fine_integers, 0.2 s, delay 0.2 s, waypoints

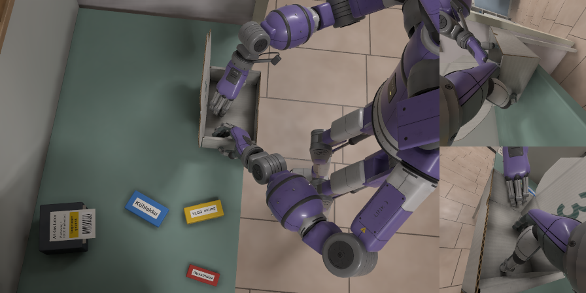R 428 -60 15, 7 -2 -100, 43 90 1, 90, tips 13 -6 124, 20 99 125, 3 99 125, -13 99 122. L 442 105 35, 67 3 -74, 0 100 3, 25, tips 16 -46 119, 21 -87 125, 4 -84 125, -12 -80 121. Base. Camera 482 586 1354, -3 -35 -94, -100 -8 6
42815,-5962,1544,6722,29893,-65,9045,1337,-639,12360,2020,9898,12543,343,9914,12457,-1263,9892,12183,44191,10523,3460,136,24076,409,2492,1630,-4558,11910,2110,-8715,12539,436,-8384,12483,-1220,-8016,12135,0,0,0

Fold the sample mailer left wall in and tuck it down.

42434,-6254,63,6780,30042,-289,7810,1453,-290,12473,2070,9728,12559,415,9781,12513,-1268,9872,12186,44250,10815,3456,210,24061,629,606,1717,-5347,11631,2022,-7094,12469,438,-7557,12396,-1217,-7622,12126,18,8,-2
